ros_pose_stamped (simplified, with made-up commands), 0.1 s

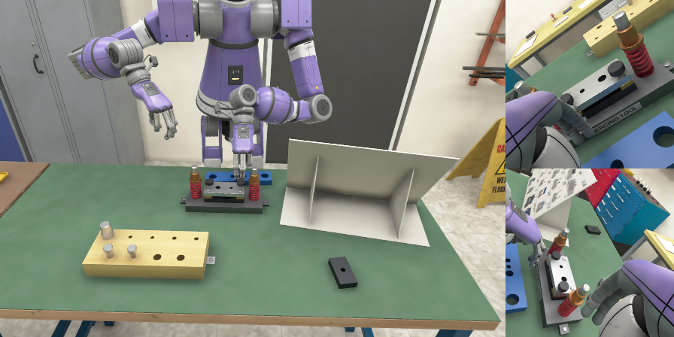R 340 -240 193, 0 -1 -100, 77 64 0, 41, tips 15 19 125, 24 75 126, 7 75 126, -10 40 66. L 338 -24 47, 1 0 -100, -100 8 -1, 76, tips 15 -1 124, 24 -92 126, 6 -92 125, -10 -40 66. Base. Camera 1221 -140 632, -82 15 -55, 16 99 3
right_pose: {position: {x: 0.3397, y: -0.2402, z: 0.1931}, orientation: {x: 0.423, y: 0.906, z: -0.003, w: 0.001}}
right_gripper: {position: 0.0414}
right_thumb: {thumb_x: 0.0152, thumb_y: 0.0185, thumb_z: 0.1248}
right_index: {index_x: 0.0237, index_y: 0.0748, index_z: 0.1258}
right_middle: {middle_x: 0.0066, middle_y: 0.0750, middle_z: 0.1258}
right_ring: {ring_x: -0.0099, ring_y: 0.0398, ring_z: 0.0655}
left_pose: {position: {x: 0.3378, y: -0.0238, z: 0.0470}, orientation: {x: -0.677, y: 0.736, z: -0.003, w: 0.000}}
left_gripper: {position: 0.0759}
left_thumb: {thumb_x: 0.0151, thumb_y: -0.0012, thumb_z: 0.1244}
left_index: {index_x: 0.0236, index_y: -0.0922, index_z: 0.1256}
left_middle: {middle_x: 0.0064, middle_y: -0.0921, middle_z: 0.1254}
left_ring: {ring_x: -0.0099, ring_y: -0.0404, ring_z: 0.0657}
base: {forward: 0.0000, left: 0.0000, turn_left: 0.000}

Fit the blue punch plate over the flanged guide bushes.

right_pose: {position: {x: 0.3397, y: -0.2402, z: 0.1931}, orientation: {x: 0.423, y: 0.906, z: -0.002, w: 0.001}}
right_gripper: {position: 0.0416}
right_thumb: {thumb_x: 0.0145, thumb_y: 0.0183, thumb_z: 0.1248}
right_index: {index_x: 0.0236, index_y: 0.0749, index_z: 0.1258}
right_middle: {middle_x: 0.0065, middle_y: 0.0751, middle_z: 0.1258}
right_ring: {ring_x: -0.0099, ring_y: 0.0397, ring_z: 0.0649}
left_pose: {position: {x: 0.3372, y: -0.0235, z: 0.0440}, orientation: {x: -0.676, y: 0.737, z: -0.003, w: 0.001}}
left_gripper: {position: 0.0752}
left_thumb: {thumb_x: 0.0151, thumb_y: -0.0027, thumb_z: 0.1244}
left_index: {index_x: 0.0236, index_y: -0.0912, index_z: 0.1256}
left_middle: {middle_x: 0.0064, middle_y: -0.0906, middle_z: 0.1254}
left_ring: {ring_x: -0.0099, ring_y: -0.0406, ring_z: 0.0656}
